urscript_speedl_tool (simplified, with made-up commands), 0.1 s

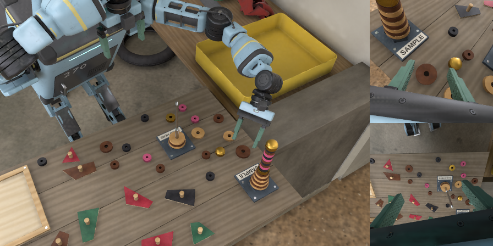R -165 659 819, 0 100 0, 74 0 67, 110. L 214 971 708, -33 72 -61, -88 0 48, 63. Base. Camera 1033, 1 78 63, 100 -1 0

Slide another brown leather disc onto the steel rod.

right: speedl(in_tool([0.000, 0.000, 0.000, 0.00, 0.00, 0.00]), a=5)
right: rq_move(0)
left: speedl(in_tool([-0.049, -0.008, 0.073, 0.00, 0.00, 0.00]), a=5)
left: rq_move(110)
set_base([0.000, 0.000, 0.00])
